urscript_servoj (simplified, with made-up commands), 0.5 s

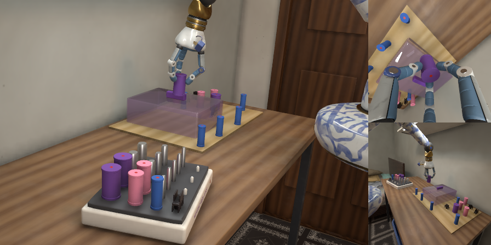R joints -20 38 -16 87 20 46 -18, 624 110 188, 19 11 -98, 95 23 21, 33, tips 0 -25 146, 21 12 146, -21 12 146. Torso joints 544. Base. Camera 36 1164 445, 45 -84 -31, -87 -49 6
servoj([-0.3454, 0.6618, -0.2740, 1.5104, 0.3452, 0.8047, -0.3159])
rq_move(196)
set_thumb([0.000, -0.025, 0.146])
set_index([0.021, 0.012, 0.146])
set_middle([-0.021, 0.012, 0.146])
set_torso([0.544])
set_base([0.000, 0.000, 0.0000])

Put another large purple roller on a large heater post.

servoj([-0.6397, 0.6767, -0.3238, 1.4999, 0.2868, 0.7858, 0.0698])
rq_move(222)
set_thumb([0.000, -0.014, 0.143])
set_index([0.009, 0.005, 0.140])
set_middle([-0.007, 0.005, 0.140])
set_base([0.000, 0.000, 0.0002])
